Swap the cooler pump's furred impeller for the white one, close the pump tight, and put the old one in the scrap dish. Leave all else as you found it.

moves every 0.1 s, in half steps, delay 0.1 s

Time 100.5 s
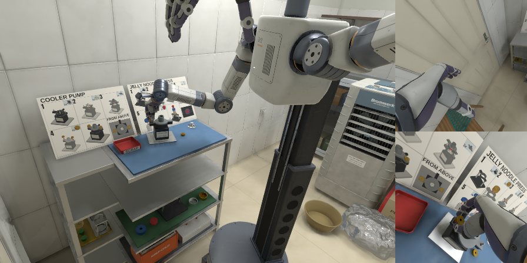C527 R445632532501600500440500580018t517530624i523563625m506563624r490541559l479540554e536602532 L505506344500600500598500522096t515512623i521394624m504394625r487393622l472396602e605485333

R500500504500384500500t499518494l500500498
R500498504498390501500
Rt499509498i500496499m500496499
R499498503499510503500t500499500i500499500m500499500l500500501
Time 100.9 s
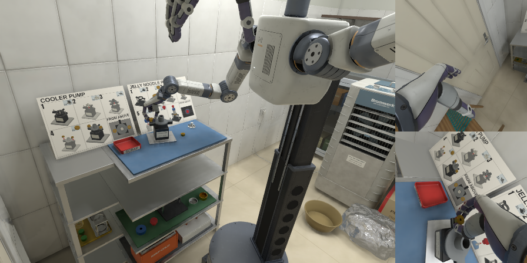C527 R445632532501600501401501516018t518530624i524563625m506563624r490542557l479540552e545596556 L505506344500600500598500522096t515512623i521394624m504394625r487393622l472396602e605485332

R498500501498574501500t499497500i500502500m500502500e488536425
R498500501500606500500m500503500
R499500498500616500500i499502500
R498500497500618500500i499500500
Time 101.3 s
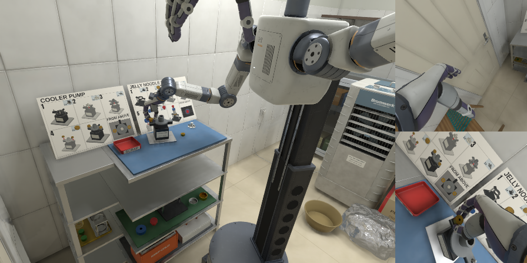C527 R445632533500600500421500562024t517527624i524565625m506565625r490542557l478540553e543600547 L505506344500600500598500522096t515512623i521394624m504394625r487393622l472396602e605485333

R496500498502620499500e423500383
R496500498502620499500
R496500498502616499500t499501500i501501500r500499509l501499507
R497500499502610499500t499508498i500498499m500497499r500499508l501499506
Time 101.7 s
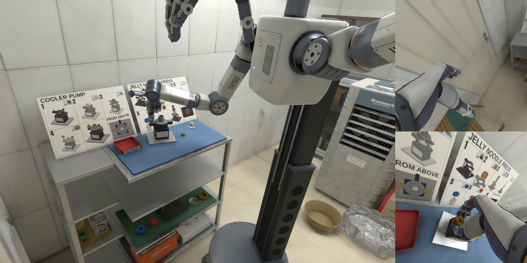C527 R445632533500600499493501600024t516526624i523565625m506566625r490542557l478540553e530601523 L505506344500600500598500522096t515512623i521394624m504394625r487393622l472396602e605485333

R499498498t500515497i500495499m500494498r499500503l500500502
R499498498501488497500t501519495i499492498m500492497r500500497l500500497
R501500502500424500500t502516495m500492497r500500497l501500497e557530552
R502500503500394500500t502516495i499492498m500490497r500500497l501501498
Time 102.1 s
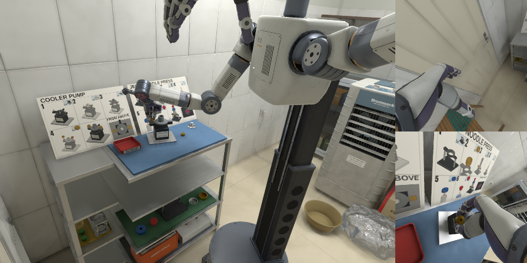C527 R444632532501600500517500599018t515531623i523563624m506565624r490541561l479540556e521597514 L504506344500600500598500522096t515512623i521394624m504394625r487393622l472396602e605485333

R502500503500382500500r500500497l501501498
R499500503500380500500m500492497l500500498e581514609
R499500503500378500500t499518494r500501497l500500498
R501500502500378500500
